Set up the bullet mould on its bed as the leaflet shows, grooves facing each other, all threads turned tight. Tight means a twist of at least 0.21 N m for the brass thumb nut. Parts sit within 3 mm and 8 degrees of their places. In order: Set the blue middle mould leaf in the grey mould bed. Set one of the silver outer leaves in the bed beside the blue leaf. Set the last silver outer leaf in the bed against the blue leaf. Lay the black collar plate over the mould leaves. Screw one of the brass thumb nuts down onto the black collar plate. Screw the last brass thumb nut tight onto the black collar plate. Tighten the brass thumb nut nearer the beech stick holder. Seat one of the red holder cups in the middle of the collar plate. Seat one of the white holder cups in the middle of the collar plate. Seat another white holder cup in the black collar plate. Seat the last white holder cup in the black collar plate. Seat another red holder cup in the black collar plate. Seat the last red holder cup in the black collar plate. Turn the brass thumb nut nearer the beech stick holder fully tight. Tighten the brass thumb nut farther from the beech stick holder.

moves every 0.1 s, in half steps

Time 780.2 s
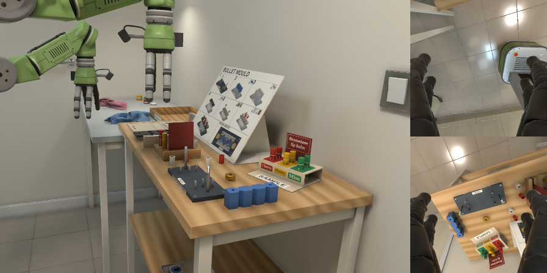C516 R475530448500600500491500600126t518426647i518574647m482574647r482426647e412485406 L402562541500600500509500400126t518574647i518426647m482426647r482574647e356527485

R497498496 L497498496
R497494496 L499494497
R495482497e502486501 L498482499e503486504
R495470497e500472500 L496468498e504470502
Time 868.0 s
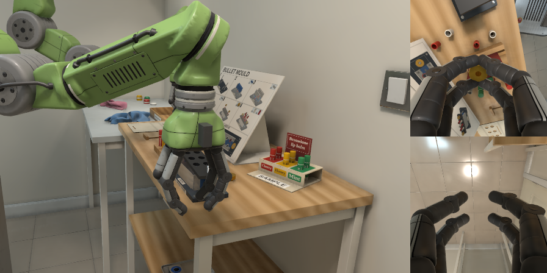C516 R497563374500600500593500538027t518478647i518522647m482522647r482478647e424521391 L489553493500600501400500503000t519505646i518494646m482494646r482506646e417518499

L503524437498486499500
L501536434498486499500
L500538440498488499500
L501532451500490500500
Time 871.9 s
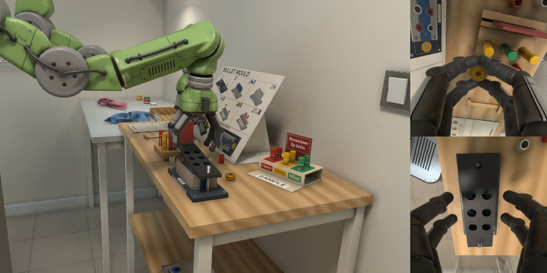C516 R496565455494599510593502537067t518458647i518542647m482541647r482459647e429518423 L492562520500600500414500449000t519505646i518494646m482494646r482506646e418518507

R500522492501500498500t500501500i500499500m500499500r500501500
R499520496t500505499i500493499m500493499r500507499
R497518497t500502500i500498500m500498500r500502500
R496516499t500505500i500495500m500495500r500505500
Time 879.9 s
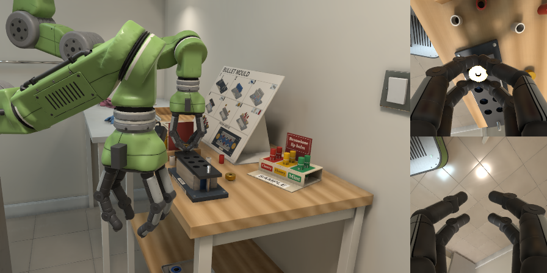C516 R475570370500600500594500466028t518478647i518522647m482522647r482478647e406533393 L491569469500600500600500494000t519505646i518494646m482495646r482506646e417509492

L498502499500618500500
L498500501500618500500
L498502501500618500500
L498502499500618500500e502502501
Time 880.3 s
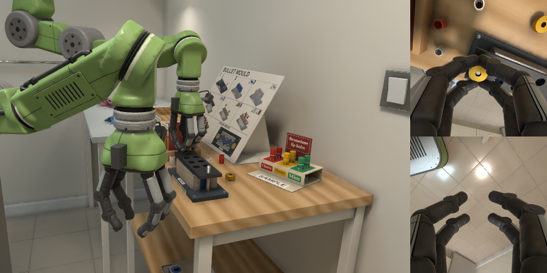C516 R475570370500600500594500466028t518478647i518522647m482522647r482478647e406533393 L491569469500600500567500426000t519505646i518494646m482495646r482506646e417506492

L498500501500616500500
L498500501500618500500
L498502501500618500500e502502501
L498500501500616500500
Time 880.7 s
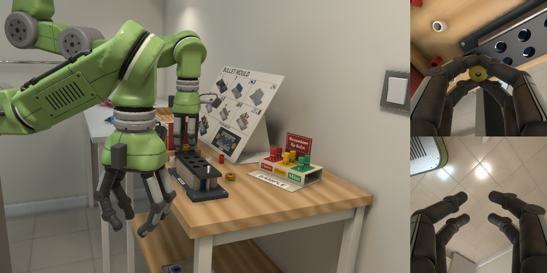C516 R475570370500600500594500466028t518478647i518522647m482522647r482478647e406534393 L491569469500600500475500403000t519505646i518494646m482495645r482506646e417506492

L498500501500616500500e502504499
L498502501500612500500
L498500501500578500500t499496497i500509495m500508495r500491495
L498500501500538500500t499505500i500498499m500497499r500502499
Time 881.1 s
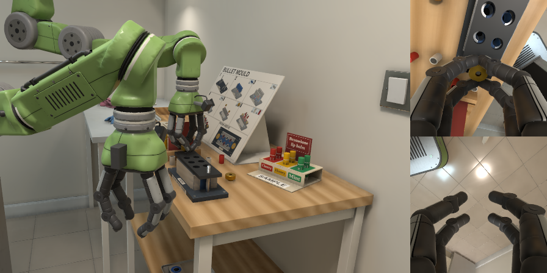C516 R475570370500600500594500466028t518478647i518522647m482522647r482478647e406534393 L491569469500600500420501439000t519505645i518494646m482494645r482506646e416506492

L498502501500514500500t500511501i500490501m500489501r500510501
L498500501t500511501i500489501m500488501r500510501
Lt500509501i500488501m500488502r500510501
Lt500503500i500494500r500505500
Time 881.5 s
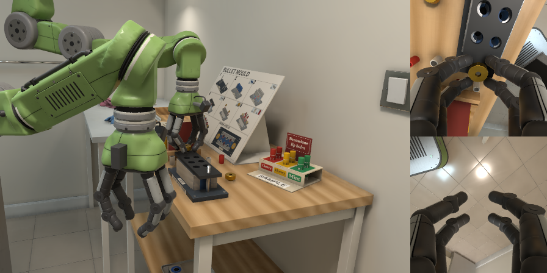C516 R475570370500600500594500466028t518478647i518522647m482522647r482478647e406534393 L490570469500600500418500442018t519517646i518483646m482483646r482516646e416506492

L498498499500492500500i500499500m500498500r500502500
L498498499500452500500m500501500
L499498502500408500500
L499498502500388500500
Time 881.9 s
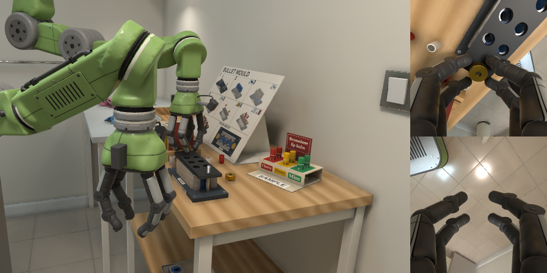C516 R475570370500600500594500466028t518478647i518522647m482522647r482478647e406534393 L490569469500600500443500418018t519517646i518483646m482482646r482517646e417507492

L498500499500384500500
L498500499500384500500
L498498501500384500500
L499498502501384498500
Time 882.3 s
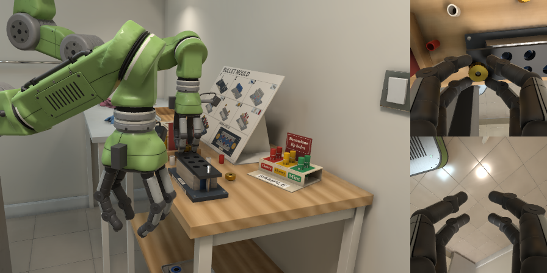C516 R475570370500600500594500466028t518478647i518522647m482522647r482478647e406534393 L491569469500600500537500407018t519517646i518483646m482483646r482517646e417511492

L499498502501384498500
L498500501498384499500
L498500501500384500500
L499500502500384500500
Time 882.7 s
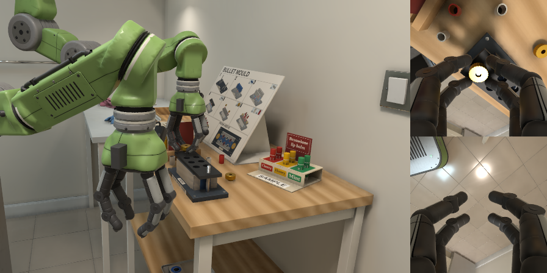C516 R475570370500600500594500466028t518478647i518522647m482522647r482478647e406534393 L491569469500600500595500468018t519517646i518483646m482483646r482517646e417515492

L499498502500384500500
L498498501500384500500
L498498501500384500500
L498500501500384500500
